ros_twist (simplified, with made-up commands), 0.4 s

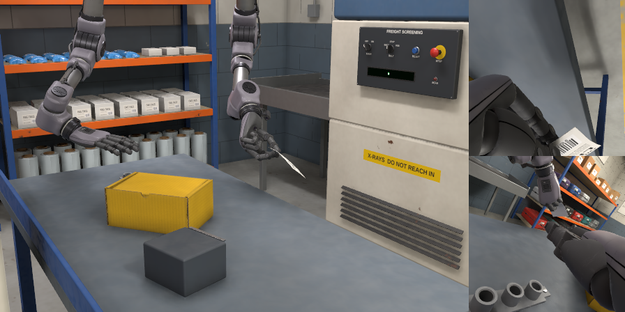R 232 -175 71, -4 38 -92, 23 90 36, 29, tips 55 104 75, 30 143 97, 5 153 102, -20 145 98, -44 122 85. L 288 305 127, 67 71 -23, -30 54 79, 0, tips 15 -41 124, 21 -51 126, 5 -52 124, -12 -43 57, -28 -40 52. Base. Camera 1759 307 505, -96 -7 -26, -8 100 -1

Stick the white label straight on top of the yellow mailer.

right_twist: {linear: {x: 0.069, y: 0.007, z: 0.018}, angular: {x: -0.06, y: -0.04, z: -0.05}}
right_gripper: {position: 0.029}
right_thumb: {thumb_x: 0.000, thumb_y: 0.000, thumb_z: 0.000}
right_index: {index_x: 0.000, index_y: 0.000, index_z: 0.000}
right_middle: {middle_x: 0.000, middle_y: 0.000, middle_z: 0.000}
right_ring: {ring_x: 0.000, ring_y: 0.000, ring_z: 0.000}
right_little: {little_x: 0.000, little_y: 0.000, little_z: 0.000}
left_twist: {linear: {x: 0.100, y: 0.041, z: 0.020}, angular: {x: -0.83, y: -0.28, z: 1.03}}
left_gripper: {position: 0.000}
left_thumb: {thumb_x: 0.000, thumb_y: 0.000, thumb_z: 0.000}
left_index: {index_x: 0.000, index_y: 0.000, index_z: 0.000}
left_middle: {middle_x: 0.000, middle_y: 0.000, middle_z: 0.000}
left_ring: {ring_x: 0.000, ring_y: 0.000, ring_z: 0.000}
left_little: {little_x: 0.000, little_y: 0.000, little_z: 0.000}
cmd_vel: {linear: {x: 0.000, y: 0.000}, angular: {z: 0.000}}
